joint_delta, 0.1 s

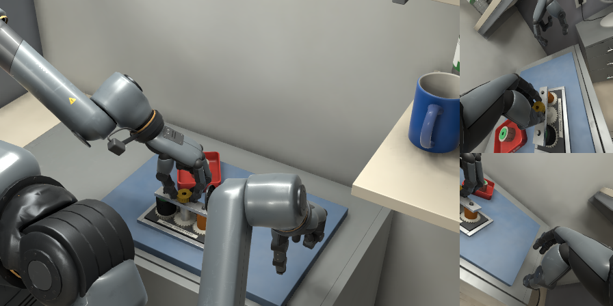R joints -14 32 6 141 25 -87 20, 434 -338 117, 1 0 -100, 100 -6 1, 60, tips 17 9 124, 27 85 125, 6 85 125, -13 40 67. L joints 101 43 -112 114 57 -22 52, 495 -93 103, 0 0 -100, -45 89 0, 19, tips 17 -30 124, 25 -67 126, 6 -64 124, -13 -41 58. Torso joints 635. Camera -315 -601 885, 72 37 -59, 46 -89 1

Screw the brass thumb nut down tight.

R499500500501500500500501t500500500i500500500m500500500r500501499 L549484459489598567395485t501481494i499514496m500508497r500499498
